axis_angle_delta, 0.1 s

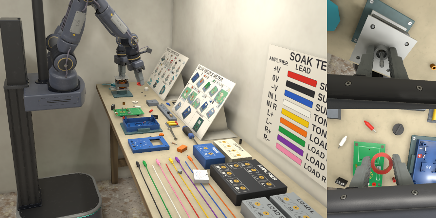R 438 -230 193, 27 3 -96, 10 -100 0, 35. L 445 176 130, 0 0 -100, 31 -95 0, 23. Base. Camera -75 -1843 646, 35 87 -34, 93 -36 3

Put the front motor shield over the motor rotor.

right position: 0.0 0.0 0.0; gripper: 0.1
left position: 0.0 0.0 -0.8; rotation: 0.40 -0.91 0.08 0.1; gripper: 0.0
base: 0.0 0.0 0.0
